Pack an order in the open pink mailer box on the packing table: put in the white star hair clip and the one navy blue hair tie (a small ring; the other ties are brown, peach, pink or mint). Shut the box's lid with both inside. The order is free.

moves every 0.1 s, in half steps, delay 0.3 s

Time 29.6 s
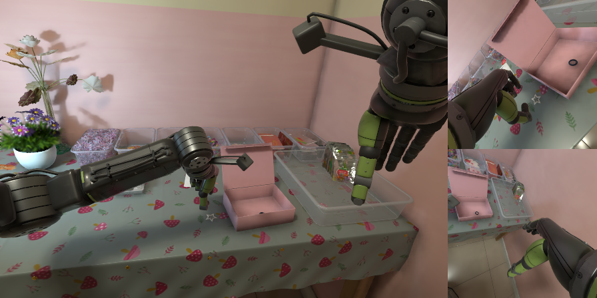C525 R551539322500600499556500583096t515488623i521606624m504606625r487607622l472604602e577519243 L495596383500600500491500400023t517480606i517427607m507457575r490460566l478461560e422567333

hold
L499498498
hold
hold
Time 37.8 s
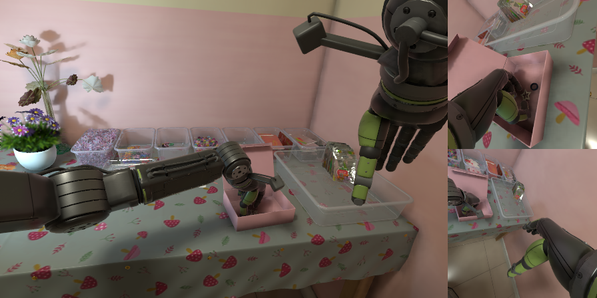C525 R551539322500600499556500583096t515488623i521606624m504606625r487607622l472604602e577519243 L524607389500600500444500417014t517474606i517432608m507457574r490460565l479460558e443561331

L496448502t498523517i498469517l501500501e497478515
L494424506t499529514i500475512l501500501e495468521
L490404510t501522507i501487502e496462522
L485396515t500514500i501495499e496458522
L483394518i500497499
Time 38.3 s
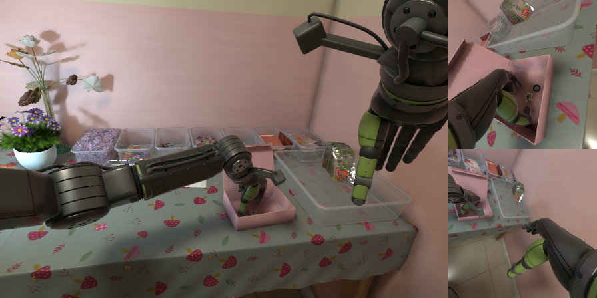C525 R551539322500600499556500583096t515488623i521606624m504606625r487607622l472604602e577519243 L524600389500600500444500417048t516493621i514404625m507457574r490460566l479461559e442558334

L482394517
L475400525
L465410537
L452432550
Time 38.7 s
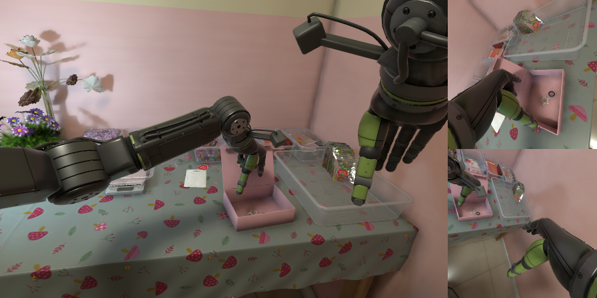C525 R551539322500600499556500583096t515488623i521606624m504606625r487607622l472604602e577519243 L520575393500600500444500417071t516512623i515395624m507457574r490460566l479461559e441548339

L438462562
L440486561
L453496548
L469496530
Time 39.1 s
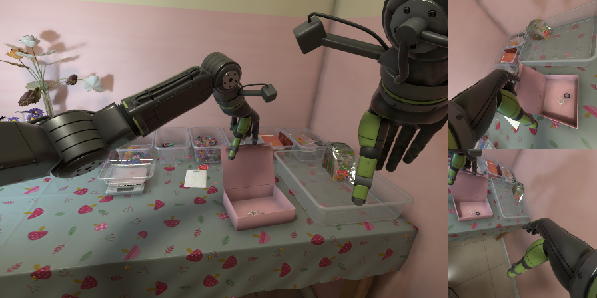C525 R551539322500600499556500583096t515488623i521606624m504606625r487607622l472604602e577519243 L512561402500600500444500417072t515512623i515394624m507457574r490460566l479461559e438539343

L482498514
L493498504
L498498501
hold
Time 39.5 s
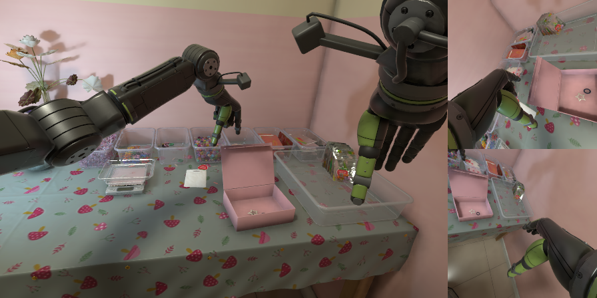C525 R551539322500600499556500583096t515488623i521606624m504606625r487607622l472604602e577519243 L503560411500600500444500417072t515512623i515394624m507457574r490460566l479461559e436537344

hold
hold
L498514496
L498532496
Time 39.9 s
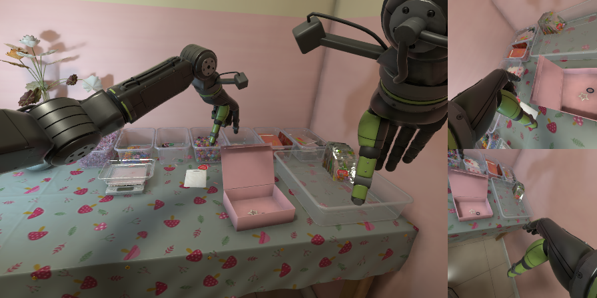C525 R551539322500600499556500583096t515488623i521606624m504606625r487607622l472604602e577519243 L503560412500600500444500417072t515512623i515394624m507457574r490460566l479461559e436537344

L499548498
L501552493
L506534477
L509508461e487518498
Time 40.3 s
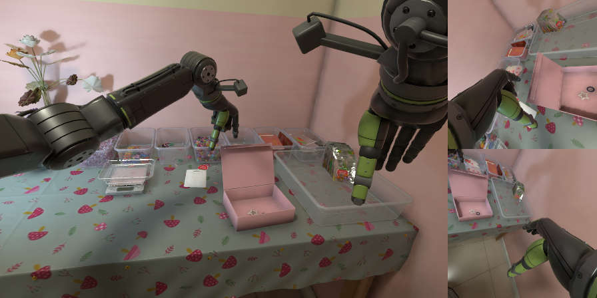C525 R551539322500600499556500583096t515488623i521606624m504606625r487607622l472604602e577519243 L503569412500600500444500417072t515512623i515394624m507457574r490460566l479461559e435541343

L511488453e488510499
L512482450
L514482445
L517486439
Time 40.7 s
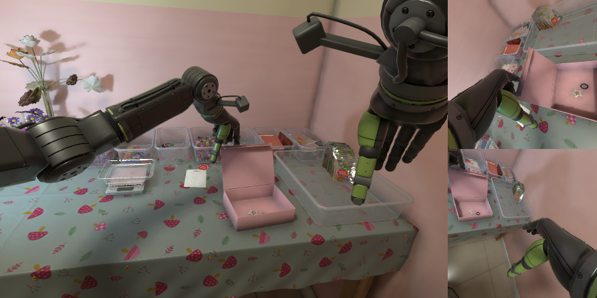C525 R551539322500600499556500583096t515488623i521606624m504606625r487607622l472604602e577519243 L505571405500600500444500417072t515512623i515394624m507457574r490460566l479461559e432546342

L520492431
L521502425
L521516423
L521526428
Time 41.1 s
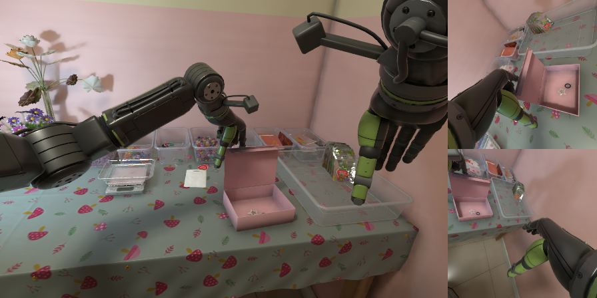C525 R551539322500600499556500583096t515488623i521606624m504606625r487607622l472604602e577519243 L509568392500600500444500417072t515512623i515394624m507457574r490460566l479461559e431549341

L518538436
L516548441
L512558450
L511562460
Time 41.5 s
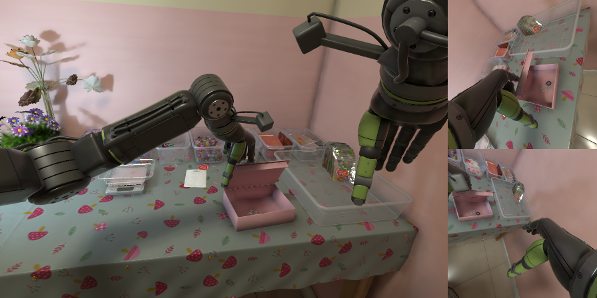C525 R551539322500600499556500583096t515488623i521606624m504606625r487607622l472604602e577519243 L514576376500600500444500417072t515512623i515394624m507457574r490460566l479461559e431556338

L506556472
L503546485e493518490
L501538493
L498528496
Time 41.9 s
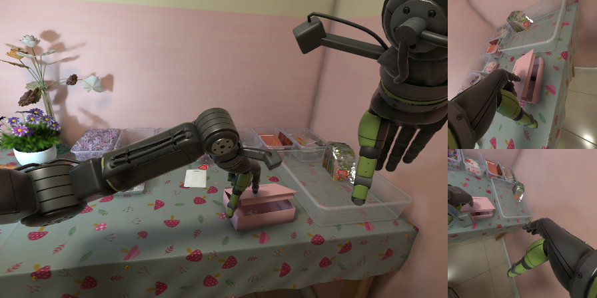C525 R551539322500600499556500583096t515488623i521606624m504606625r487607622l472604602e577519243 L516589368500600500444500417072t515512623i515394624m507457574r490460566l479461559e431563334

L498518496
L499508498
L499506498
hold
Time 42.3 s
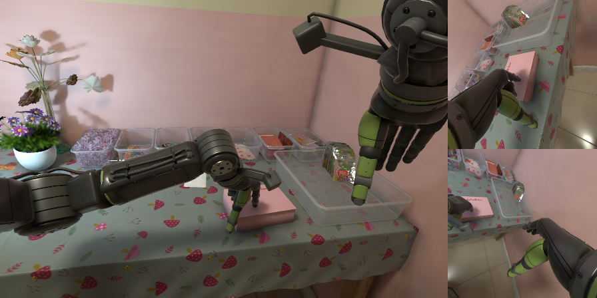C525 R551539322500600499556500583096t515488623i521606624m504606625r487607622l472604602e577519243 L516594368500600500444500417072t515512623i515394624m507457574r490460566l479461559e430566333

hold
L497490499
L496472497
L491442491
L482418483
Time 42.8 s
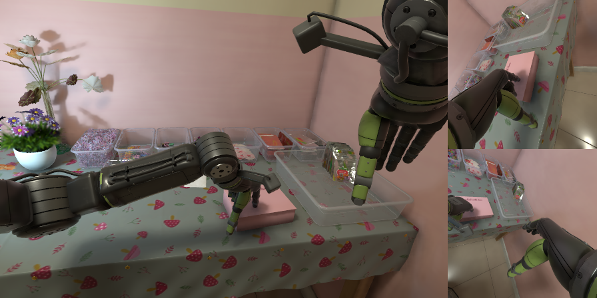C525 R551539322500600499556500583096t515488623i521606624m504606625r487607622l472604602e577519243 L516594368500600500444501417072t515512623i515394623m507457574r490460566l479461559e430566333

L470414473
L463426465
L468444469500500500500
L476460476
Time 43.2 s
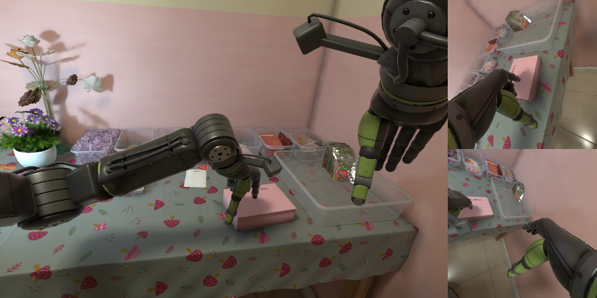C525 R551539322500600499556501583096t515488623i521606624m504606625r487607622l472604602e577519243 L514581365500600500444500417072t515512623i515394624m507457574r490460566l479461559e429562335

L487476484
L494486492
hold
hold
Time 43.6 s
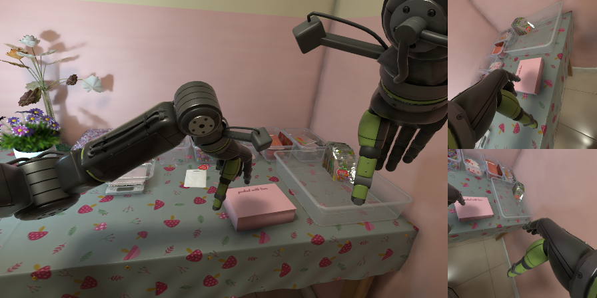C525 R551539322500600499556500583096t515488623i521606624m504606625r487607622l472604602e577519243 L508571359500600500444500417072t515512623i515394624m507457574r490460566l479461559e427560337

hold
hold
hold
hold
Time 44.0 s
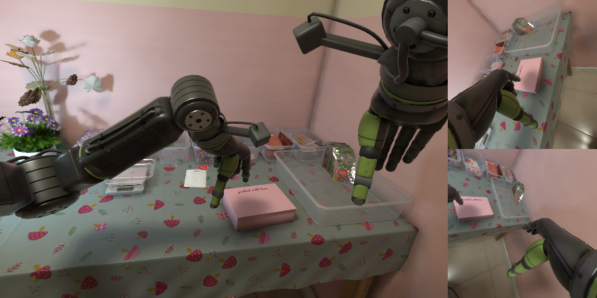C525 R551539322500600499556500583096t515488623i521606624m504606625r487607622l472604602e577519243 L507570359500600500444500417072t515512623i515394624m507457574r490460566l479461559e427560337

hold
hold
hold
hold
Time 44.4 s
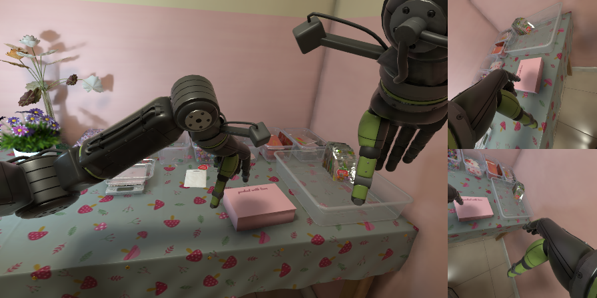C525 R551539322500600499556500583096t515488623i521606624m504606625r487607622l472604602e577519243 L507570359500600500444500417072t515512623i515394624m507457574r490460566l479461559e427560337

hold
hold
hold
hold
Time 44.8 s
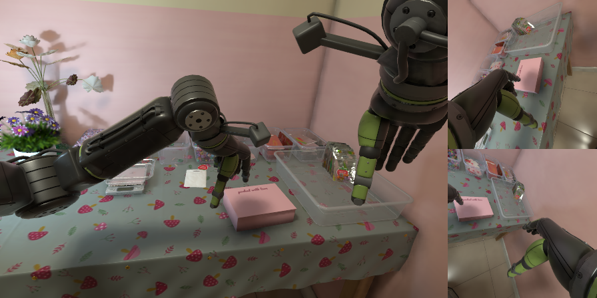C525 R551539322500600499556500583096t515488623i521606624m504606625r487607622l472604602e577519243 L507570359500600500444500417072t515512623i515394624m507457574r490460566l479461559e427560337

done
